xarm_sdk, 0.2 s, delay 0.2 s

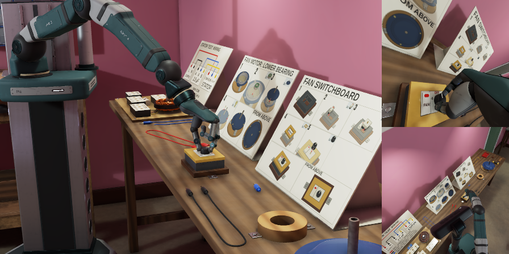R 498 581 70, 13 -5 -99, 47 88 2, 10, tips 16 29 124, 15 63 125, 7 45 63. Base. Camera 1963 497 509, -97 3 -25, 4 100 -3
arm.set_servo_cartesian([498.2, 580.8, 69.5, 179.0, 7.7, 152.1])
arm.set_gripper_position(88)
arm.move_thumb(15.9, 28.9, 124.0)
arm.move_index(15.2, 62.9, 124.9)
arm.move_middle(6.7, 44.7, 62.8)
base.move(0.0, 0.0, 0.0)

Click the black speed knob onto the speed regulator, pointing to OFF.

arm.set_servo_cartesian([499.2, 579.8, 59.6, 179.1, 7.8, 152.1])
arm.set_gripper_position(0)
arm.move_thumb(19.0, 67.9, 105.0)
arm.move_index(23.5, 25.9, 104.0)
arm.move_middle(6.7, 44.8, 62.8)
